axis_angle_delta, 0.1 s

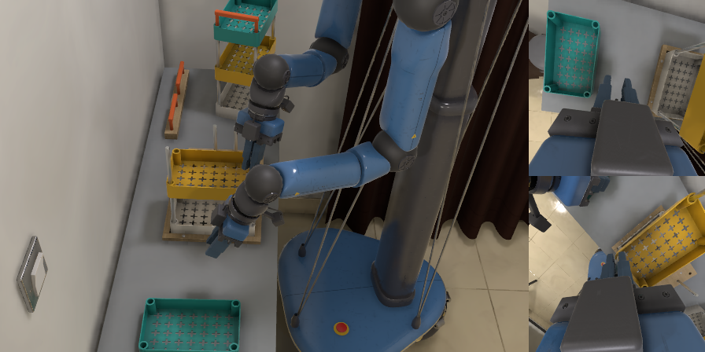R 379 153 250, 22 26 -94, 77 -64 0, 9. L 478 299 153, 46 -7 -89, -15 -99 0, 22. Base. Camera 532 1216 1264, -12 -71 -70, -99 14 3

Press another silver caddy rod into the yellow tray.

right position: 0.0 0.0 0.1; rotation: 0.93 -0.37 0.00 0.4; gripper: 2.2
left position: 0.0 0.0 0.0
base: 0.0 0.0 0.0
